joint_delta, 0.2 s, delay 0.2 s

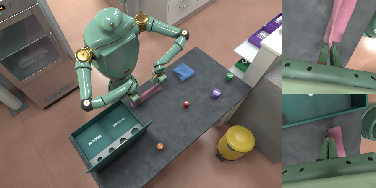R joints 75 35 -84 118 108 -113 28, 389 -119 87, 1 -1 -100, -100 -1 -1, 2. L joints 85 38 -96 119 106 -101 23, 390 132 88, 0 0 -100, -100 0 0, 9. Torso joints 334. Base. Camera 1036 -439 1398, -43 26 -86, 62 78 -8

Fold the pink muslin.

R464483521431460513437503 L469484507431470520443496 T499 B500500500
